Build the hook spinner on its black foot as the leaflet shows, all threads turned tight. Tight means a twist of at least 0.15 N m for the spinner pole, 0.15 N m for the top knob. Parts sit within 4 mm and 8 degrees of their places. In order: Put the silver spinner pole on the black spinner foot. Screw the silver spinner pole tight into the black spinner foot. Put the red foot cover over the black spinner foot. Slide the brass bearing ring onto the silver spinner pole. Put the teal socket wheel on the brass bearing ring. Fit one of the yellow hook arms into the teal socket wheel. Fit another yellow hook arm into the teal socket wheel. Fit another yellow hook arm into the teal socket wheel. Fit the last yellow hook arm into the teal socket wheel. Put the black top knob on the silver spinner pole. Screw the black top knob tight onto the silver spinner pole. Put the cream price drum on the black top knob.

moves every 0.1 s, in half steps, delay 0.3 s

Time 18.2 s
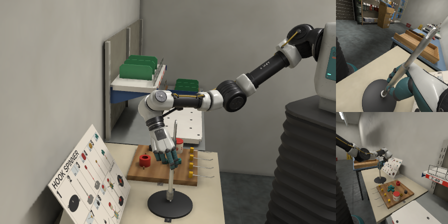C521 R517651520529596505522499402008t515533624i523554624m507557625r490543556l478542551e571598563

R507494503
R506496501
R504498502
R503500501
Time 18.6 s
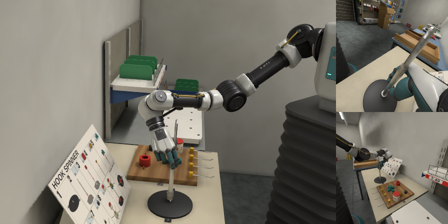C521 R518651521530595505522499402008t514533624i523554624m507558625r490543556l478542551e571598563

R502502499t500513496i500499500
R503504498
R504504499
R506500501502500499500
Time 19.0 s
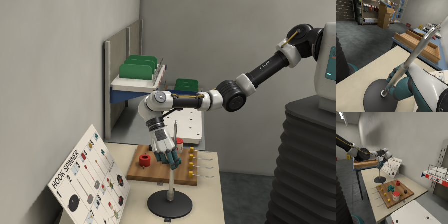C521 R518652521530595505522499402008t514533624i523554624m507558625r490543556l478542551e571598563

R503494501500500500500
R506494501
hold
hold
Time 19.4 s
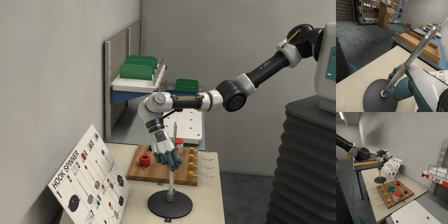C521 R518653521530595505522499402008t514533624i524554625m507558625r490543556l478542551e571597562

hold
hold
R504496502502508499500
R504496502502520499500t502518494i499496499m498486493
R503496505501546502500t502520493i499495498m498485492
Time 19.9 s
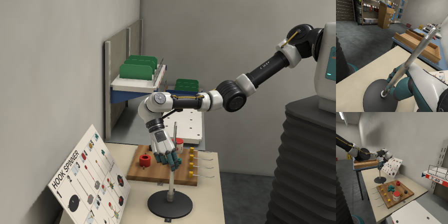C521 R518653521530595505522498402008t514533624i524554625m507558625r490543556l478542551e571598562

R505496507501570502500t503521492m498484492
R505496507500582500500
R503496505500586500500
R505496504500586500500t501519493
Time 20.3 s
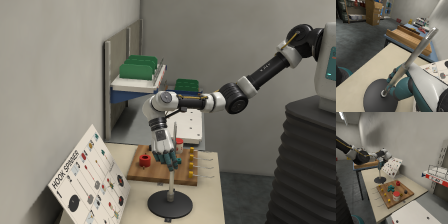C521 R518653521530595499498500400006t514534624i523553625m506558625r490543556l478542551e574602569

R506496505500584500500
R506496505501584502500
R506496505501586502500
R506496505500588500500
